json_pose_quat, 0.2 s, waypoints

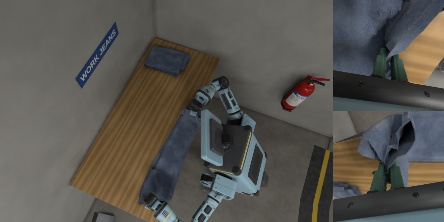R 429 -208 1025, 0 -27 -96, 1 96 -27, 9. L 488 505 837, 5 0 -100, 0 100 0, 10. Base. Camera 352 558 2562, 16 -40 -90, -92 -39 0
{"right": {"position": [0.429, -0.208, 1.025], "rotation": [0.001, -0.003, -0.991, 0.137], "gripper": 0.009}, "left": {"position": [0.488, 0.505, 0.837], "rotation": [0.027, 0.002, 1.000, 0.002], "gripper": 0.010}, "base": [0.000, 0.000, 0.000]}

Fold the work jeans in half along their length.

{"right": {"gripper": 0.005}, "left": {"position": [0.488, 0.504, 0.837], "gripper": 0.006}}
